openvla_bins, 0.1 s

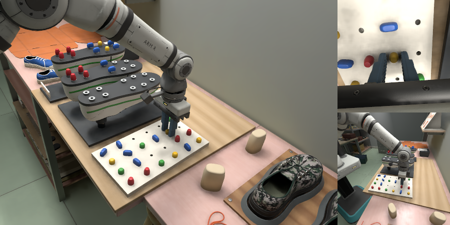R -1 54 806, -9 81 58, -63 -50 59, 24. Camera 558, 9 -80 -59

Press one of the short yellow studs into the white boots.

129 128 128 128 128 128 0
